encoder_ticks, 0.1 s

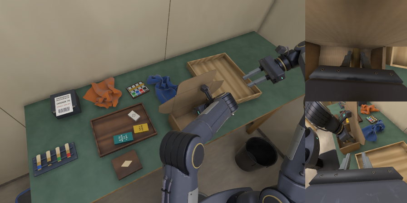R joints 12 31 -45 62 51 107 60, 481 -410 211, 23 73 -64, 95 -30 0, 34. L joints -39 66 22 66 116 -63 81, 515 -209 53, 47 0 -88, 1 -100 0, 29. Torso joints 424. Base. Camera 205 203 778, 51 -26 -82, -43 -90 1
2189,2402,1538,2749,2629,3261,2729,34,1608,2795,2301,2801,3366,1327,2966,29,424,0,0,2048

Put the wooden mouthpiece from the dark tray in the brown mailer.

2189,2402,1538,2749,2629,3261,2729,34,1613,2814,2291,2811,3351,1352,2986,24,424,0,0,2048
